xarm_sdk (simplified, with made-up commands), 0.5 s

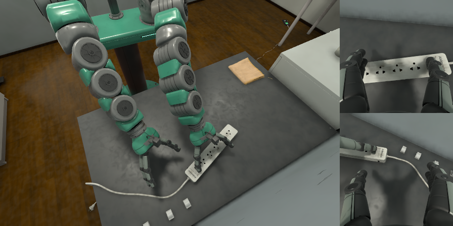R 884 -16 90, 65 30 -69, 54 -82 16, 126, tips 0 -75 146, 12 74 147, -12 74 147. L 910 169 50, 61 28 -74, 28 -95 -13, 126, tips 0 76 145, 12 -74 147, -12 -74 147. Camera 1000 -30 633, -48 16 -86, 35 94 -2
right.set_servo_cartesian([884.2, -15.5, 89.7, 167.0, -44.5, 42.6])
right.set_gripper_position(850)
right.move_thumb(0.0, -74.9, 145.6)
right.move_index(11.5, 73.7, 146.7)
right.move_middle(-11.5, 73.7, 146.7)
left.set_servo_cartesian([910.1, 169.2, 50.3, -170.1, -41.4, 9.8])
left.set_gripper_position(850)
left.move_thumb(0.0, 76.2, 144.8)
left.move_index(11.5, -74.1, 146.5)
left.move_middle(-11.5, -73.8, 146.7)

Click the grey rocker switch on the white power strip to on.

right.set_servo_cartesian([884.5, -15.1, 89.9, 167.0, -44.6, 42.7])
right.move_thumb(0.0, -75.1, 145.5)
right.move_index(11.5, 73.6, 146.8)
right.move_middle(-11.5, 73.6, 146.8)
left.set_servo_cartesian([878.8, 181.9, 99.3, -167.9, -40.8, 8.4])
left.move_thumb(0.0, 74.7, 145.4)
left.move_middle(-11.5, -74.1, 146.5)
